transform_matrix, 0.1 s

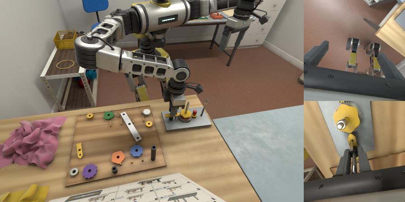R 427 -187 72, 0 0 -100, 92 -40 0, 17. L 362 178 256, 0 0 -100, 0 -100 0, 110. Base. Camera 741 -510 571, -59 40 -71, 54 84 2
right matrix: 0.400 0.916 0.002 0.427 0.916 -0.400 0.000 -0.187 0.001 0.002 -1.000 0.072; gripper: 0.017
left matrix: 1.000 0.002 0.000 0.362 0.002 -1.000 -0.001 0.178 0.000 0.001 -1.000 0.256; gripper: 0.110
base: 0.000 0.000 0.000

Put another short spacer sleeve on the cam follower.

right matrix: 0.400 0.917 0.003 0.427 0.917 -0.400 0.000 -0.187 0.001 0.003 -1.000 0.072; gripper: 0.030
left matrix: 1.000 0.001 0.000 0.362 0.001 -1.000 -0.001 0.178 0.000 0.001 -1.000 0.256
